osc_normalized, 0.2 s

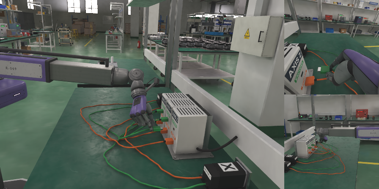R 859 48 106, 53 -6 -85, -11 -99 0, 0, tips 16 35 122, 16 62 122, 7 33 70, -8 29 64, -17 31 57. Base. Camera 996 -693 499, -23 92 -32, 97 25 4

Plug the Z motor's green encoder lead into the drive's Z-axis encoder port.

[0.054, 0.018, -0.002, -0.004, 0.020, 0.113, 1.00, 0.000, -0.009, 0.000, -0.004, 0.010, 0.003, 0.000, 0.000, 0.006, 0.000, 0.000, 0.000, 0.000, 0.000, 0.000, 0.000, 0.000, 0.000]
